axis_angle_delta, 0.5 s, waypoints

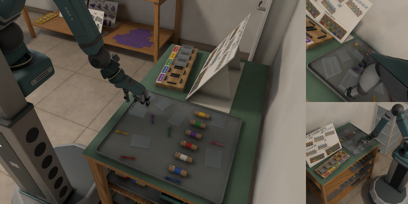R 159 -457 62, 12 0 -99, 1 -100 1, 47, tips 15 4 124, 15 90 125, 6 43 74. Base. Camera -452 -772 694, 68 28 -68, 38 -93 0

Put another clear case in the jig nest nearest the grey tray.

position: -0.4 -0.3 -3.5; rotation: 0.32 0.90 0.29 0.5; gripper: 4.8; thumb: 0.0 0.0 0.0; index: 0.0 0.0 0.0; middle: 0.0 0.1 0.0
base: 0.0 0.0 0.0
